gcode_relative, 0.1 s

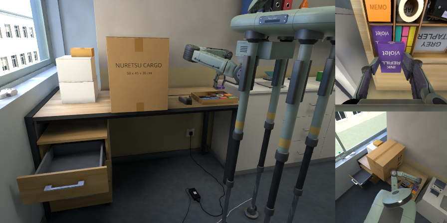R 631 -232 853, 22 -6 -97, 30 95 0, 57. Base. Camera -552 1018 1194, 79 -51 -33, -53 -85 2

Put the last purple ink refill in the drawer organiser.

G91 G1 X-8.2 Y-4.3 Z-6.5 A0.0 B0.0 C0.0 S51.5
